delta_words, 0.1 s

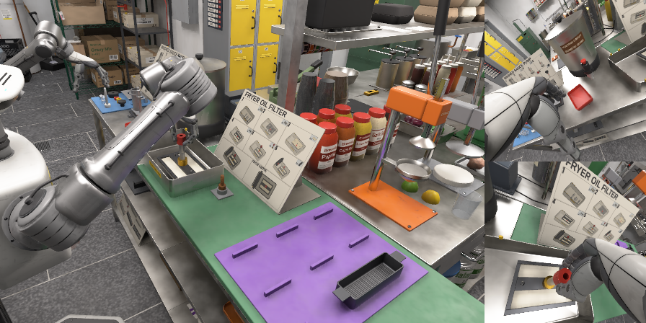R -190 533 1040, -17 98 -1, 98 17 9, 23, tips 15 30 134, 25 70 135, 6 68 135, -11 64 131. L -582 444 1287, 0 100 0, -72 0 -69, 104, tips 9 10 133, 25 -112 135, 7 -113 135, -11 -113 131. Base. Camera 676, 2 51 86, 100 -4 0

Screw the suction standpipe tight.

R right 1 cw 30 close 15t502528490i498483494m500492497r500500500 L right 0 tipaway 0 B500500500
